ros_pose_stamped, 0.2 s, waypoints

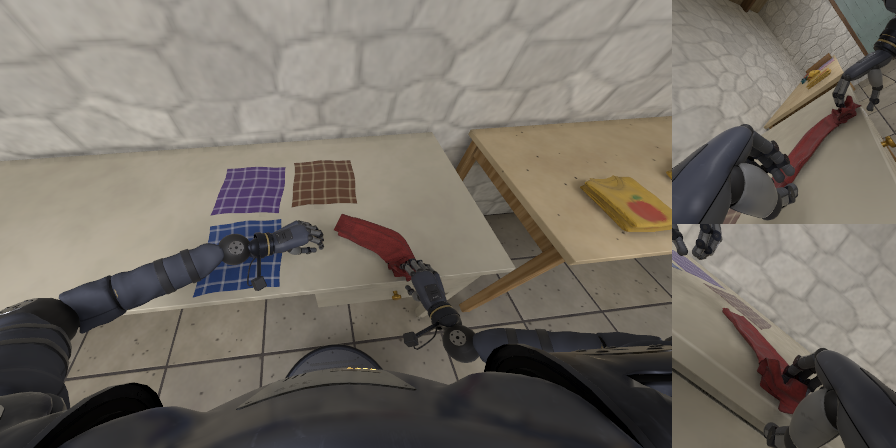R 356 -242 805, 55 7 -83, 83 10 55, 48, tips 15 18 124, 21 82 125, 4 80 125, -13 77 122, -27 79 109. L 445 23 878, 17 -50 -85, -29 80 -53, 8, tips 15 -35 124, 21 -58 125, 4 -58 125, -12 -59 122, -28 -61 109. Base. Head -5 55. Camera 122 -6 1454, 57 -5 -82, -9 -100 0
right_pose: {position: {x: 0.3561, y: -0.2417, z: 0.8047}, orientation: {x: 0.634, y: 0.718, z: 0.216, w: 0.189}}
right_gripper: {position: 0.0482}
right_thumb: {thumb_x: 0.0150, thumb_y: 0.0178, thumb_z: 0.1243}
right_index: {index_x: 0.0212, index_y: 0.0817, index_z: 0.1255}
right_middle: {middle_x: 0.0035, middle_y: 0.0801, middle_z: 0.1254}
right_ring: {ring_x: -0.0127, ring_y: 0.0774, ring_z: 0.1218}
right_little: {little_x: -0.0272, little_y: 0.0793, little_z: 0.1093}
left_pose: {position: {x: 0.4454, y: 0.0232, z: 0.8780}, orientation: {x: -0.165, y: 0.947, z: -0.272, w: 0.045}}
left_gripper: {position: 0.0079}
left_thumb: {thumb_x: 0.0149, thumb_y: -0.0353, thumb_z: 0.1240}
left_index: {index_x: 0.0208, index_y: -0.0581, index_z: 0.1252}
left_middle: {middle_x: 0.0038, middle_y: -0.0583, middle_z: 0.1249}
left_ring: {ring_x: -0.0123, ring_y: -0.0587, ring_z: 0.1216}
left_little: {little_x: -0.0278, little_y: -0.0611, little_z: 0.1092}
base: {forward: 0.0000, left: 0.0000, turn_left: 0.000}
head: {pan: -0.087, tilt: 0.959}

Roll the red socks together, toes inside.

right_pose: {position: {x: 0.3558, y: -0.2419, z: 0.8046}, orientation: {x: 0.633, y: 0.717, z: 0.219, w: 0.191}}
right_gripper: {position: 0.0343}
right_thumb: {thumb_x: 0.0158, thumb_y: 0.0283, thumb_z: 0.1223}
right_index: {index_x: 0.0212, index_y: 0.0740, index_z: 0.1246}
right_middle: {middle_x: 0.0045, middle_y: 0.0750, middle_z: 0.1245}
right_ring: {ring_x: -0.0126, ring_y: 0.0742, ring_z: 0.1218}
right_little: {little_x: -0.0272, little_y: 0.0761, little_z: 0.1093}
left_pose: {position: {x: 0.4456, y: 0.0229, z: 0.8780}, orientation: {x: -0.169, y: 0.946, z: -0.272, w: 0.046}}
left_thumb: {thumb_x: 0.0153, thumb_y: -0.0353, thumb_z: 0.1243}
left_middle: {middle_x: 0.0038, middle_y: -0.0584, middle_z: 0.1251}
left_little: {little_x: -0.0278, little_y: -0.0611, little_z: 0.1093}
base: {forward: 0.0002, left: 0.0000, turn_left: 0.001}
head: {pan: -0.082, tilt: 0.959}
